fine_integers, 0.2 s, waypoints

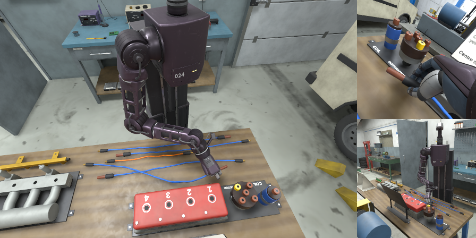R 384 21 88, 11 26 -96, 99 -4 10, 13, tips 12 24 104, 20 50 105, 5 50 104, -8 33 49, -18 34 44. Base. Camera 561 -250 803, -57 28 -77, 44 90 -1
38408,2071,8839,-21497,-20962,-4031,1258,1245,2449,10406,2043,4960,10486,510,4974,10361,-826,3348,4881,-1814,3411,4427,0,0,0

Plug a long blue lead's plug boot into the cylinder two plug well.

38201,-1954,15604,-20526,-26579,-4411,30,1445,4149,9806,1827,4064,10187,510,4374,10061,-828,3427,4803,-1802,3457,4292,-24,6,-2
